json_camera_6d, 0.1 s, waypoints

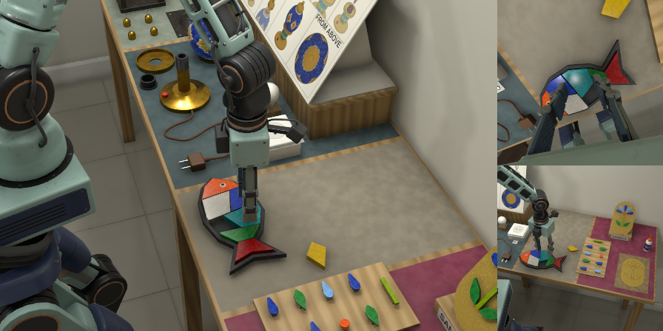R -2 59 1230, 0 72 69, 13 69 -72, 50. Camera 959, 0 -72 -69
{"arm": {"position": [-0.002, 0.059, 1.230], "rotation": [0.992, -0.092, 0.092, 0.129, 0.686, -0.716], "gripper": 0.050}}

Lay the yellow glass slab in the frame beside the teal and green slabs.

{"arm": {"position": [0.110, 0.114, 1.189], "rotation": [0.808, 0.409, -0.425, -0.590, 0.560, -0.582], "gripper": 0.050}}
